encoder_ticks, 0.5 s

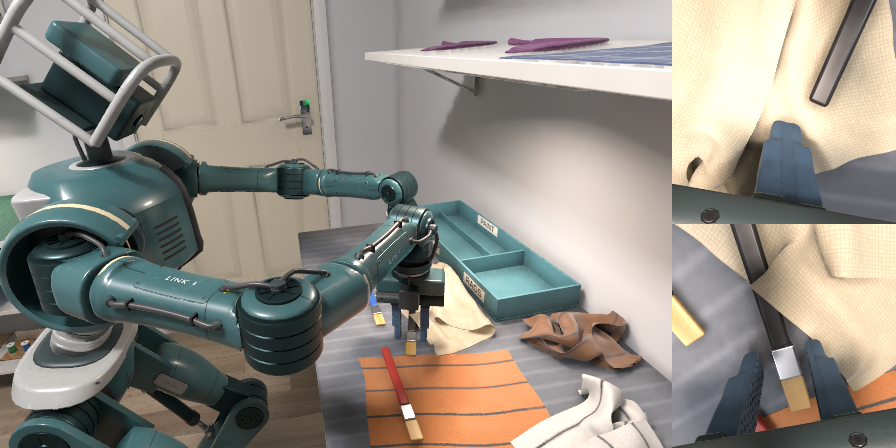R joints 86 33 -88 84 87 -89 -19, 526 -161 16, 1 2 -100, 94 -35 0, 34. L joints 80 8 -76 61 75 -83 -50, 591 -1 16, 15 -17 -97, -97 16 -18, 0. Torso joints 267. Base. Camera 345 -774 498, 9 92 -39, 99 -13 -7
3029,2429,1050,3003,3041,1036,1832,34,2958,2139,1183,2737,2896,1104,1483,0,267,0,0,2048

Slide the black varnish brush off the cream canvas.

3029,2428,1050,3002,3041,1036,1832,34,2955,2138,1182,2735,2895,1106,1481,1,267,0,0,2048
